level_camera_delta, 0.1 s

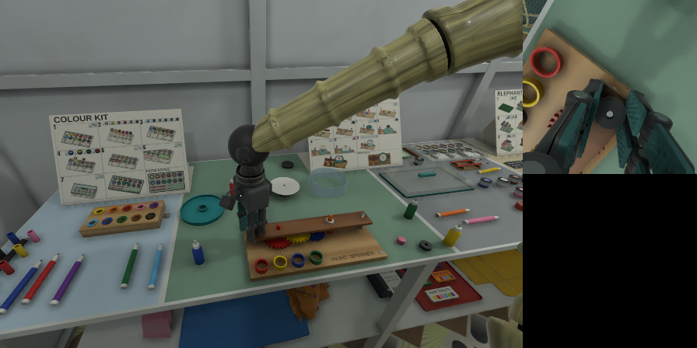R -24 431 417, 0 100 0, -51 0 86, 26. Base. Camera 1305, 0 54 84, 100 0 0

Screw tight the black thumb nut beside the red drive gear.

R498499499500522500513 B500500500
